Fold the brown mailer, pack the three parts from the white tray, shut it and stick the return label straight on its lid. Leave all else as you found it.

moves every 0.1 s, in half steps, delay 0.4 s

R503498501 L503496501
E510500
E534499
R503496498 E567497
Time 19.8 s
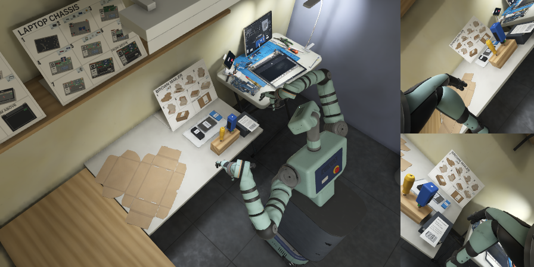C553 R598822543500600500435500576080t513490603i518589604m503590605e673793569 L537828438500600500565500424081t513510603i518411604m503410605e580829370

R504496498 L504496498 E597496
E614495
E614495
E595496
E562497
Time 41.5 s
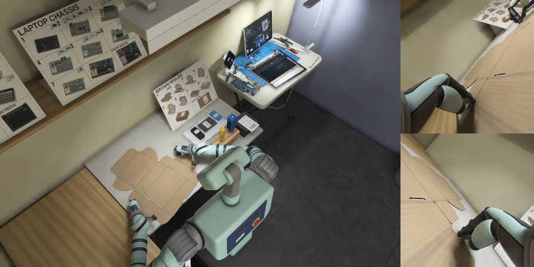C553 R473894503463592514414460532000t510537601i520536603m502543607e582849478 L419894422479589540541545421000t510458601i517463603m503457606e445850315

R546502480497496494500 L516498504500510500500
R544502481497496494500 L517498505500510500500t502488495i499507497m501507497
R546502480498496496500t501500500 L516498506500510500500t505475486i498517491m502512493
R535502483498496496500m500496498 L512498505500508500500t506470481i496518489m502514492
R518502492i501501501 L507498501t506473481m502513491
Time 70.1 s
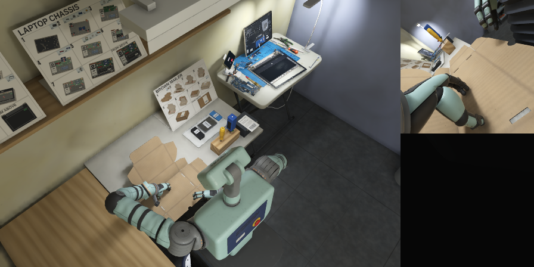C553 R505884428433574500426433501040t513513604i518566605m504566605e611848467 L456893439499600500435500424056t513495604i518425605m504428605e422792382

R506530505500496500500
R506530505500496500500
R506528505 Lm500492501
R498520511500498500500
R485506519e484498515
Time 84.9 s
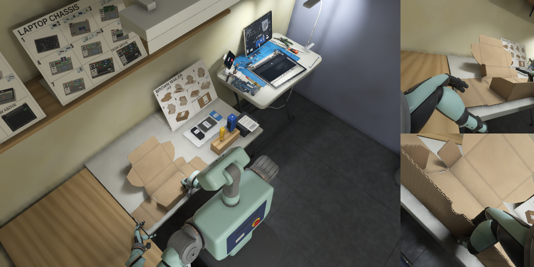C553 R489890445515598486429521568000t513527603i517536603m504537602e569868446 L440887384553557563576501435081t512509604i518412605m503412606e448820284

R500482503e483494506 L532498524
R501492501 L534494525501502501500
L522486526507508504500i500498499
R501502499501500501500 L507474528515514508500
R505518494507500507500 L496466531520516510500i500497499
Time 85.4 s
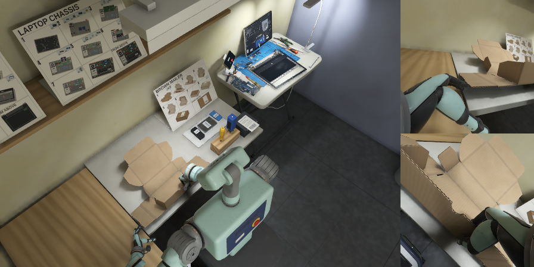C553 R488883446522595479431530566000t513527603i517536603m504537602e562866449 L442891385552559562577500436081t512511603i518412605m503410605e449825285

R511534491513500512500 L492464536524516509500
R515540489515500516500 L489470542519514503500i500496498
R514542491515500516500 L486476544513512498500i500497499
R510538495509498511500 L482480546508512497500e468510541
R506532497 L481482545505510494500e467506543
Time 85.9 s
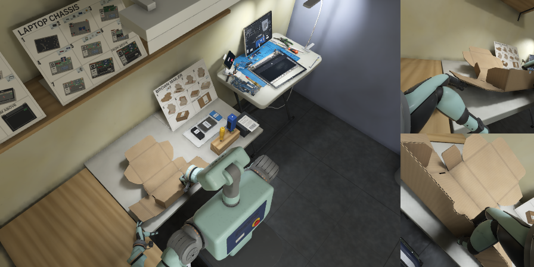C553 R489887445517597485430523568000t513527603i517536603m504537602e566865451 L443885394555553564568515429081t512511603i518412604m503410605e447828289

R504522498 L481486545502506491500
L478488548499502489500
L475490551497498486500i502499500
L475490551492494485500
L477492549488484481500i502500500
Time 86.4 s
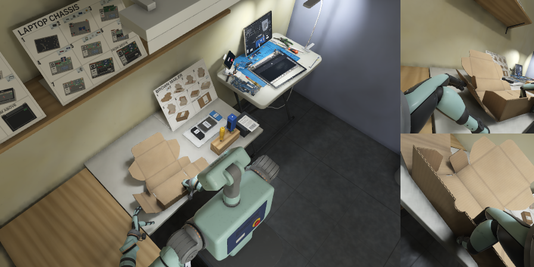C553 R490893444508599492428511569000t514527603i517536603m504536601e572864455 L438880406564545562562518424081t512511603i517410604m503410605e437830300

L477494549483476474500
L478496551482476473500i501500500
L478496551480480474500i500501501
L481496553480486474500t502499501i499501501
L483498552482494475500
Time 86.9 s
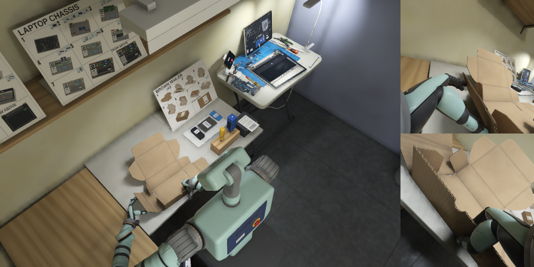C553 R490893444508599492428511569000t514527603i517536603m504536601e572864455 L431878420565538566571499430081t512511603i519410604m503410605e430829311

L489498533488498486500t503498501
hold
hold
hold
L509496522500516494500
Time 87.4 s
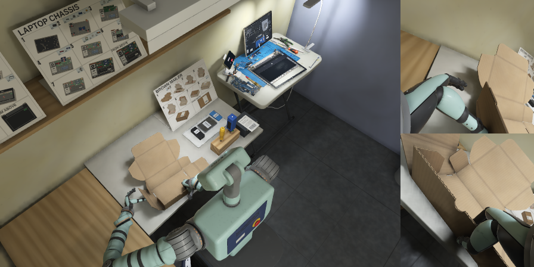C553 R490893444508599492428512569000t514526603i517536603m504535601e572864455 L425878432566533567575473440081t512511603i518411604m503410605e421822326

L513496542499530489500
L513496548498536490500t502499500
L515494546498536490500
L515494546497536489500
L517492543500534492500
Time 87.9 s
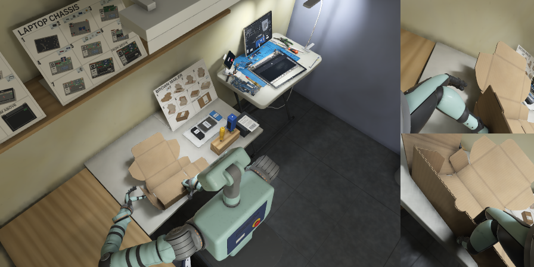C553 R490893444508599492428511569000t514527603i517536603m504535601e572864456 L427878436575530559566470432081t513510603i518411604m503410605e418818335

L524484522506524503500
L531476496511512515500
L535474480514504521500
L534476474512502519500
L534480472509500517500t499500500
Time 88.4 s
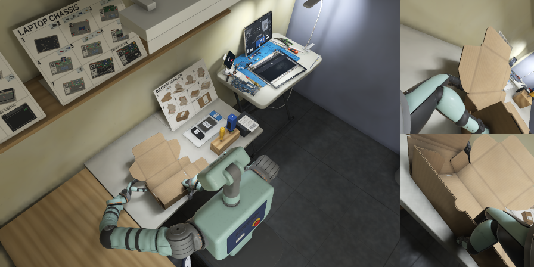C553 R490893444508599492428512569000t514526603i517536603m504535601e572865455 L432876446591524533540467414081t514510603i518410604m503410605e417814355

L531484472505498513500i500501500
L519490482502500507500
Lt500500499
L504498501500500500500
hold
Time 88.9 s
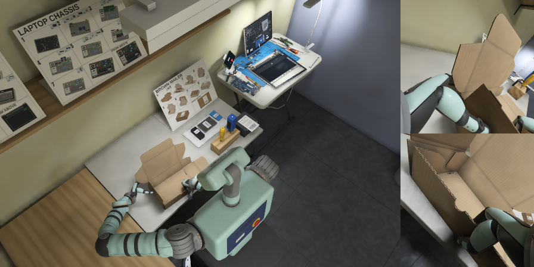C553 R490893444508599492428511569000t514526603i517536603m504535601e572864455 L440871439587536535543482412081t513510603i518411604m503410605e415811343

Lt501498501
Lt502497501i500502500
Lt502496502i500503501
Lt502496501i500504501
Li500505502
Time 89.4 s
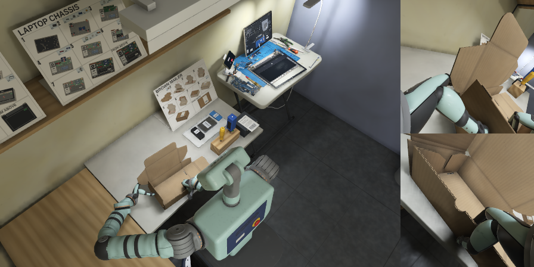C553 R490893444508599492428511569000t514526603i517536603m504535601e572864455 L441871438586537535543483411081t512509602i518411604m503410605e415811343

Lt501498500i500506502
Lt501500500i500506502
Li500506501
Lt501500500
hold
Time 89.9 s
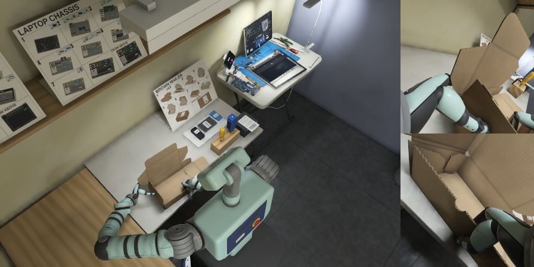C553 R490893444508599492428512569000t514526603i517536603m504535601e572864455 L441871438586537535543483411081t514506604i518415605m503410605e415811343

Lt500499500
hold
Li500503501
hold
hold
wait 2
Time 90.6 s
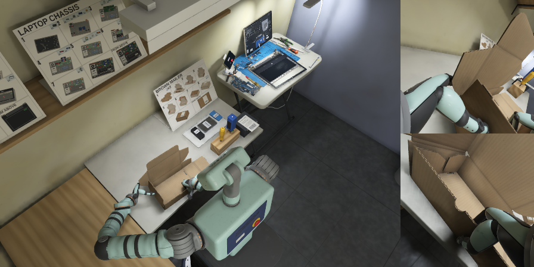C553 R490893444508599492428512569000t514526603i517536603m504535601e572864455 L441871438586537535543483411079t513507603i517419606m503410605e415811343

hold
Li500501500
hold
hold
Li501500500
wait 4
Li500501500
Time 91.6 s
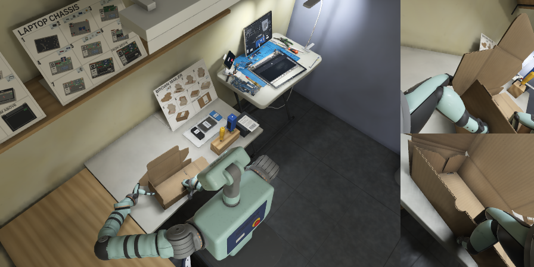C553 R490893444508599492428512569000t514526603i517536603m504535601e572864455 L441871438586537535543483411079t513506603i518419606m503410605e415811343

Li499501500
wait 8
Lt501500500
Li500502501
hold
Li500502500
hold
Li501501500
Li501500500
hold
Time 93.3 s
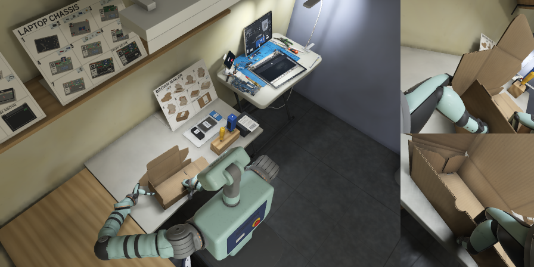C553 R490893444508599492428512569000t514526603i517536603m504535601e572864455 L441871438586537535543483411079t513506603i517420606m503410605e415811343

Li500501500
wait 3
Lt502500500
hold
Li499502501
hold
Lt501500499
Li500502500
Li500501500
hold
Lt500499500i500500499
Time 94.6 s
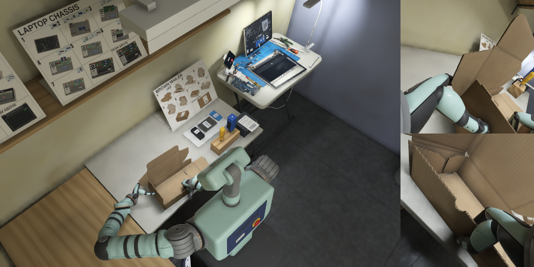C553 R490893444508599492428512569000t514526603i517535603m504535601e572864455 L441871438586537535543483411079t514506603i517419607m503410605e415811343

L504498501500496503500
L511500502503480511500i501499500
L520502505504466520500i501501501
L523500505497460524500t499500500i500497500
L524500509495462526500t499500500i500494499e521552468
L523504510499468534500i500493498e526560480
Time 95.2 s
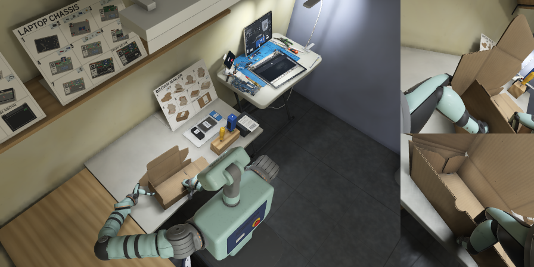C553 R490893444508599492428512569000t514526603i517535603m504535601e572864455 L442871439584538538546484413079t514506602i517419605m503410605e416812339

L519506512503476541500i500495499
L515510511505484545500
L512512508505486548500
L512512508504486549500
L510512507502486545500i501500500
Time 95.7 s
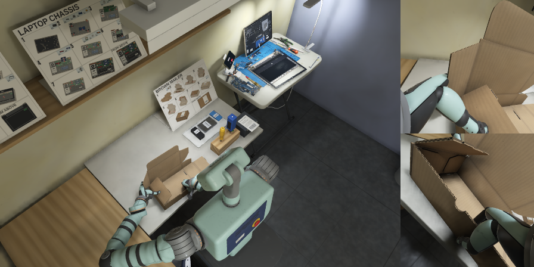C553 R490893444508599492428511569000t514526603i517535603m504535601e572864456 L445873440556557560574499432081t513507602i518413605m503410605e421826331

L509506505501492528500
Lt497499500
L504500504502500504500i503502501
Lt496499500i503503501
hold
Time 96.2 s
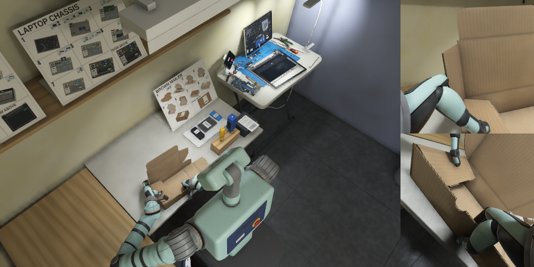C553 R490893444508599492428512569000t514526603i517535603m504535601e572864456 L446876441522572566575531442081t516507602i516409603m503410605e428838332

Lt495499500i503503501
Li504502501
Li504502501
Lt494499500
Li503503501
hold
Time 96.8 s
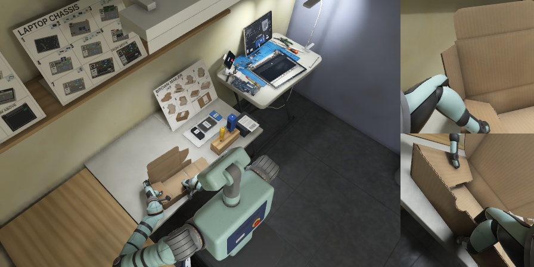C553 R490893444508599492428512569000t514526603i517535603m504535601e572864456 L446877442520572567575532442081t516507602i517410604m503410605e429838332

Lt494499500i503504501
Lt493499500i503504501
Li503505501
Li503506502
Li502507502
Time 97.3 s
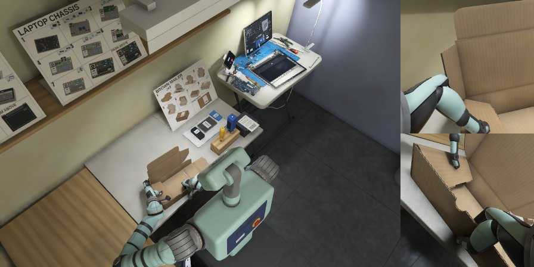C553 R490893444508599492428512569000t514526603i517535603m504535601e572864456 L446877442520572567575532443081t516507602i518411604m503410605e429839331

Lt493498500i502508502
Li502509502
Lt492498500i502509502
Li502509502
Li502509502
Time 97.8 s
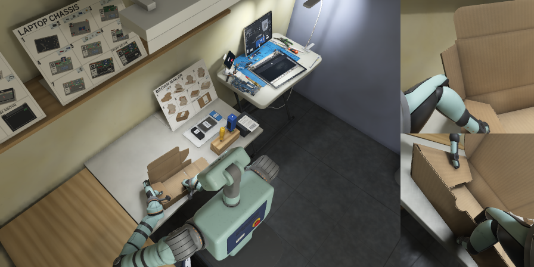C553 R490893444508599492428512569000t514526603i517535603m504535601e572864456 L445877442520571567575532443081t515507602i518414605m503410605e429839332

Lt492498499i502510502
hold
L507500504
hold
hold
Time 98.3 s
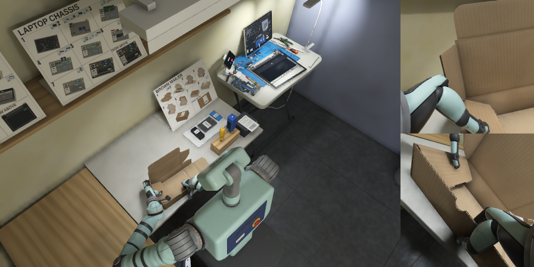C553 R490893444508599492428512569000t514526603i517535603m504535601e572864456 L445876442520571567576532443080t514507603i518418605m503410605e429839331

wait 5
Lt493499500
hold
Li501507502
hold
hold
Li502508501
hold
hold
